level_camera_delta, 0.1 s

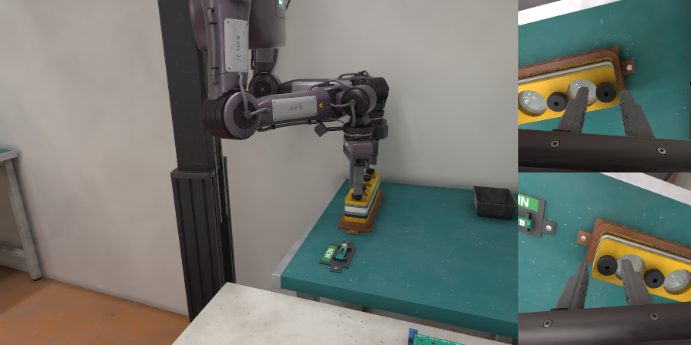R 219 337 891, -1 100 0, 3 0 100, 36. L 303 337 1082, 0 100 1, 66 0 75, 36. Base. Camera 446, -2 31 95, 100 5 0

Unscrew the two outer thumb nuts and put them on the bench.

R501502501 L501502500 B500500500
